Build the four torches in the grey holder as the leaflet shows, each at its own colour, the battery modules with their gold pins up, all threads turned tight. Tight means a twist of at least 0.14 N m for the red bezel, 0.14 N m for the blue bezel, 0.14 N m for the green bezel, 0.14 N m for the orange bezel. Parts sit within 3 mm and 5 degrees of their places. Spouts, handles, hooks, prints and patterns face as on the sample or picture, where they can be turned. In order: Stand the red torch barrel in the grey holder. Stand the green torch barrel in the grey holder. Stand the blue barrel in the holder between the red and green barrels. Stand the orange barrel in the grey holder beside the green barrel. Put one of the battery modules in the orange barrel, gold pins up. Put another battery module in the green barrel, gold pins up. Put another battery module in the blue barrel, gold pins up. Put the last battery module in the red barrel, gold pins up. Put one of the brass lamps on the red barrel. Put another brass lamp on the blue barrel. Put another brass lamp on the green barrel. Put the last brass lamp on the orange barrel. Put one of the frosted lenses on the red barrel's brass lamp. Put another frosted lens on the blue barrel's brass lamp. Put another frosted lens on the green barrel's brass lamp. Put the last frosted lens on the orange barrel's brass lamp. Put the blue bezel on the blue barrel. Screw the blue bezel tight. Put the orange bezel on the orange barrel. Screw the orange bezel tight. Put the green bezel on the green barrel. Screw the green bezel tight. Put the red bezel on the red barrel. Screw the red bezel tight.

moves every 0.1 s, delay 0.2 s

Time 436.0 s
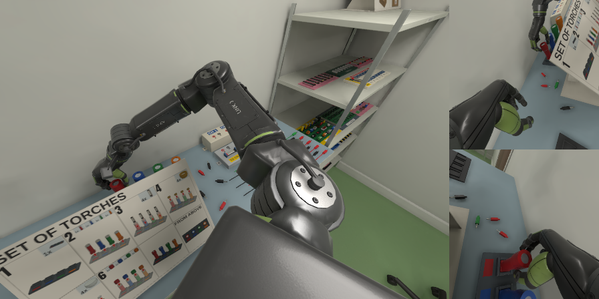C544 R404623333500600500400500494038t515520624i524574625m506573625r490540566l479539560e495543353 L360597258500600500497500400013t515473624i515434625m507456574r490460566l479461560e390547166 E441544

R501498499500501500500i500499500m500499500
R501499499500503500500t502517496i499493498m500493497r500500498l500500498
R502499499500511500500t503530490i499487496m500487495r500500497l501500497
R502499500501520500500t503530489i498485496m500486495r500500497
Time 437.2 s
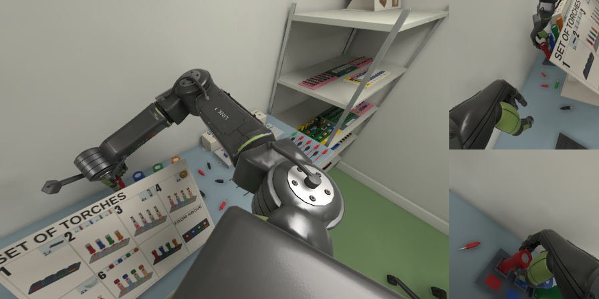C544 R404622333500600500446500584029t514525624i524570625m506569625r490541558l479540553e483545347 L360597258500600500497500400013t515473624i515434625m507456574r490460566l479461560e390547166 E441544

R501500499501548500500t502506499l500501499
R501500499500548500500t502505499m500498499r499501500
R501499499500547500500t502507499m500497499l500500501
R502500500501546500500t502510498i499495499m500496499
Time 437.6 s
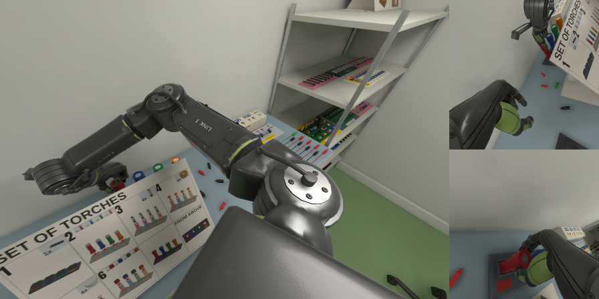C544 R404623332500600500516500599031t515524624i524570625m506569625r490542556l478541551e469550337 L360597258500600500497500400013t515473624i515434625m507456574r490460566l479461560e390547166 E441544

R502500500501540500500t502512497i499494499m500495498l501500500
R501499500500531500500r500501499
R501499500500518500500i499493498m500493498
Rt501512497i499492498l500500499
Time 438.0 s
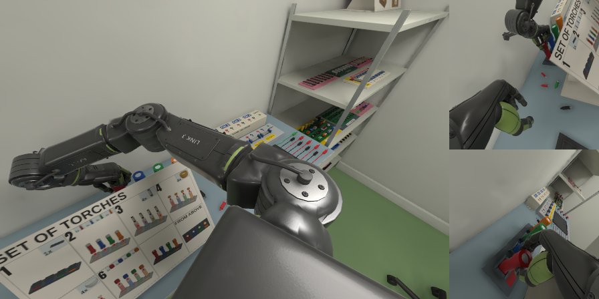C544 R404623332500600500573500569030t515525624i524570625m506569625r489542557l478541552e460556326 L360597258500600500497500400013t515473624i515434625m507456574r490460566l479461560e390546166 E441544

Rt502513497m500492498
Rt502515497i499492499
Rt501512497i499493499m500494498
Rt500505499i500497499m500498499
Rt500499500i500501500m500501500
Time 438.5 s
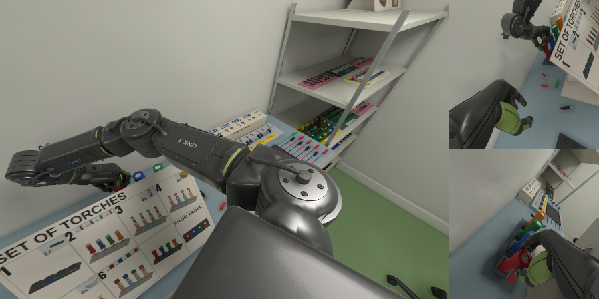C544 R404623332500600500579500561030t515525624i524570625m506569625r490543556l478542551e457558323 L360597258500600500497500400013t515473624i515434625m507456574r490460566l479461560e390546166 E441544

R502499501500494500500t500497500i500503500m500503500
R502499501500486500500t500496500i500504500m500504500
R502499501500473501500
R502499501499460500500m500503500r500500501l500500501
R503498501499453500500t500498500r500499502l500500503
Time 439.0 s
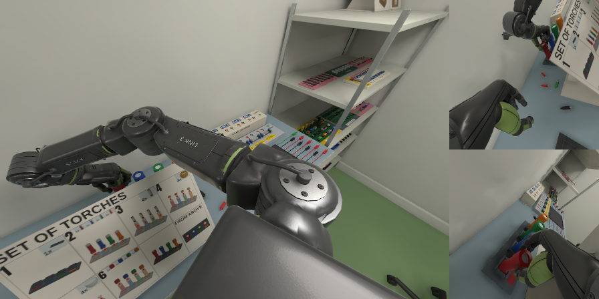C544 R404623332500600500572499569036t515521624i524573625m506572625r490543556l478542551e459557325 L360597258500600500497500400013t515473624i515434625m507456574r490460566l479461560e390547166 E441544

R503498501500452500500i500501500r500498506l500499503
R502498501500452500500m500501500r500499503l501498505
R501499501499452500500r501497504l501499503
R502499502499452500500r500498504
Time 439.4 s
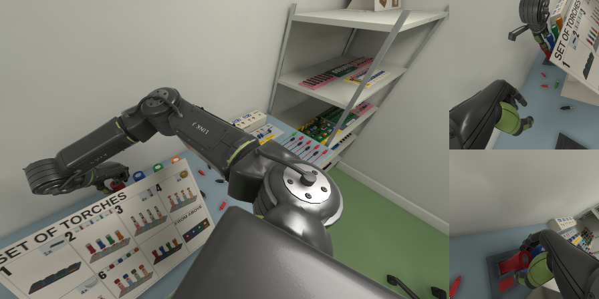C544 R404623333500600501514499599041t515519624i524575625m506575625r490542559l478541553e468550336 L360597258500600500497500400013t515473624i515434625m507456574r490460566l479461560e390546166 E441544

R502499502499452500500l500500502e534492523
R501499501499451500500r500500502
R501499500499452500500r500501502l500500502
R501499500499456500500
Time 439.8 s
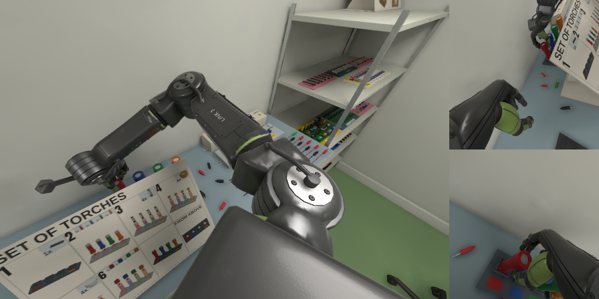C544 R404623333500600500443500582042t515519624i524575625m506576625r490539564l478540557e482546346 L360597258500600500497500400013t515473624i515434625m507456574r490460566l479461560e390547166 E441544

R500499500499459500500e516492506
R499499500499464500500l501499501
R499498500499472501500e503493500
R500499500499480501500
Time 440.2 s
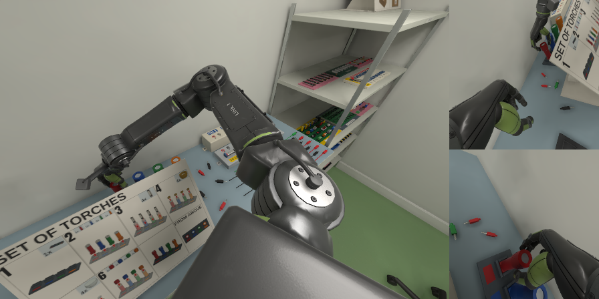C545 R404623333501600501404501527042t515519624i524575625m506576625r490540566l478540559e493544352 L360597258500600500497500400013t515473624i515434625m507456574r490460566l479461560e389547166 E441544

R500499500500490500500
hold
hold
hold
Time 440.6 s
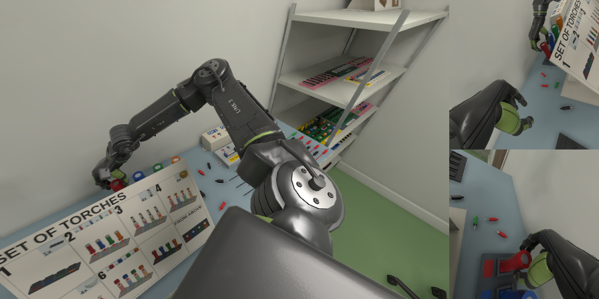C544 R403622333500600500400500497042t515519624i524575625m506576625r490540566l479539559e495541352 L360597258500600500497500400013t515473624i515434625m507456574r490460566l479461560e390547166 E441544

hold
R502499499t500504500i500495500m500495500
hold
R502498499t500504500i500495500m500495500
Rt500503500m500497500
R501499499t501506499i499497499m500497499
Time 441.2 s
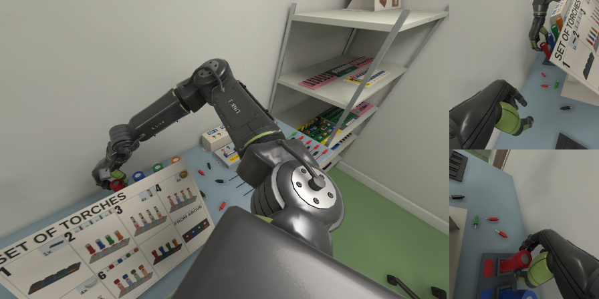C544 R404623333500600500400500497034t515522624i524571625m506571625r490540566l479539559e495541352 L360597258500600500497500400013t515473624i515434625m507456574r490460566l479461560e390547166 E441544

R501499499500503500500t502519495i499491498m500492497r500500498l500500498
R502499499500513500500t503530490i498485496m500486495r500500497
R502499499500524500500t503526492m500488496r500500497l501500497
R502499500501534500500t503524493r500500497e492508498
